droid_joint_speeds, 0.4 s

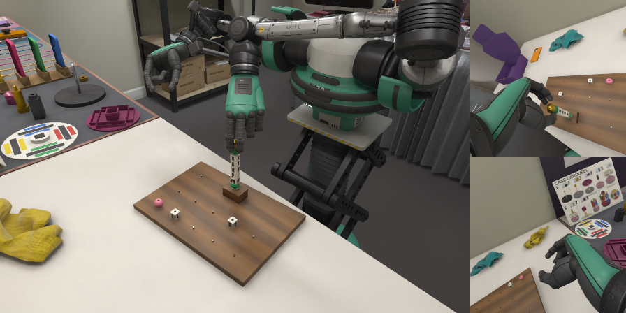R joints 143 90 -121 139 -127 56 -58, 492 -227 216, 54 61 -57, 75 -66 1, 18, tips 15 24 124, 15 70 125, 7 43 75, -10 40 66, -21 39 60. L joints 134 16 -109 98 91 -96 118, 492 30 169, 1 -1 -100, -73 -69 0, 27, tips 15 -26 124, 24 -68 125, 6 -68 125, -10 -40 66, -21 -39 59. Torso joints 246. Camera 932 464 557, -58 -58 -57, -70 71 0

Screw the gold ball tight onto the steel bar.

[0.00, 0.00, 0.00, 0.00, 0.00, 0.00, 0.00, 0.81, 0.000, 0.000, 0.000, 0.000, 0.000, 0.000, 0.000, 0.000, 0.000, 0.000, 0.000, 0.000, 0.000, 0.000, 0.000, -0.08, -0.58, -0.28, -1.01, 0.87, -0.63, 1.23, 0.80, 0.000, -0.013, 0.000, 0.000, 0.011, 0.000, 0.000, 0.011, 0.000, 0.000, 0.000, 0.000, 0.000, 0.000, 0.000, 0.001]
